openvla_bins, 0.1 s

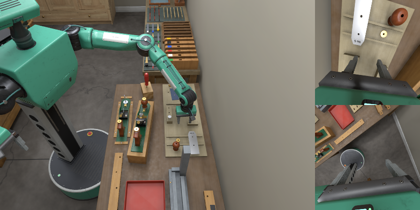R -448 176 632, 1 66 75, -38 70 -60, 110. L 161 98 1264, 1 66 75, -100 6 -4, 59. Base. Camera 1116, -1 -65 -76

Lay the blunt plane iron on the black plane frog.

130 130 127 128 128 128 255 129 130 128 129 128 128 137 142 121 126
